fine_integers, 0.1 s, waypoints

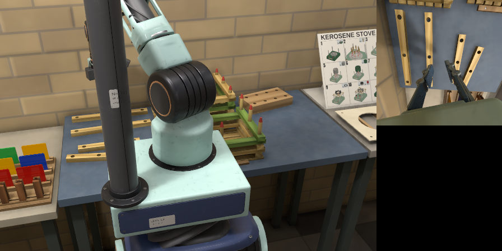R 540 160 103, 0 0 -100, -94 -34 0, 37. Base. Camera -652 138 726, 84 -19 -51, -22 -98 -1
54035,16049,10259,-25665,18089,98,3749,0,0,0

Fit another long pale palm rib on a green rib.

57448,15273,7259,-23139,21167,85,3749,4,-36,0
